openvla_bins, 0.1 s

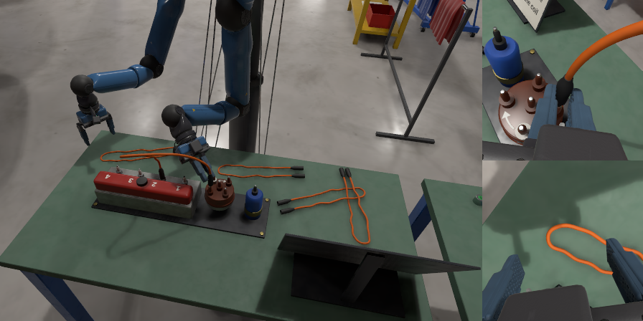R -558 -97 1264, -3 73 68, 72 -46 52, 94. L -107 50 1021, 50 87 -5, -77 42 -47, 16. Base. Camera 930, 3 -72 -70

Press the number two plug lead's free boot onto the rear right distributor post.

128 128 128 128 128 128 255 128 128 128 128 128 128 0 128 128 128
